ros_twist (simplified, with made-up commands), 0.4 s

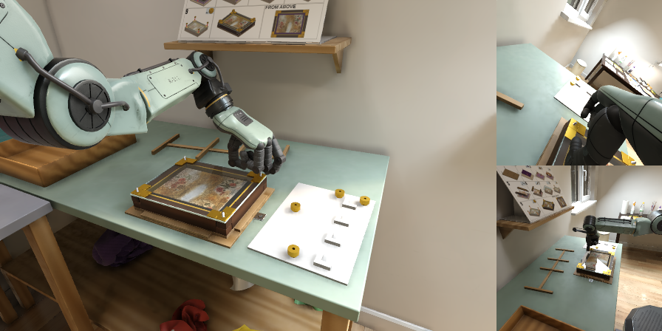R 633 217 63, 3 1 -100, 41 -91 0, 27, tips 22 24 129, 22 88 131, 8 52 89, -14 48 79. Base. Camera 242 -281 411, 53 71 -46, 79 -61 -3

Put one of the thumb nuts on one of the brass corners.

twist: {linear: {x: 0.021, y: -0.103, z: 0.070}, angular: {x: -0.02, y: 0.04, z: 0.02}}
gripper: {position: 0.028}
thumb: {thumb_x: 0.000, thumb_y: 0.000, thumb_z: 0.000}
index: {index_x: 0.000, index_y: 0.000, index_z: 0.000}
middle: {middle_x: 0.000, middle_y: 0.000, middle_z: 0.000}
ring: {ring_x: 0.000, ring_y: 0.000, ring_z: 0.000}
cmd_vel: {linear: {x: 0.000, y: 0.000}, angular: {z: 0.000}}
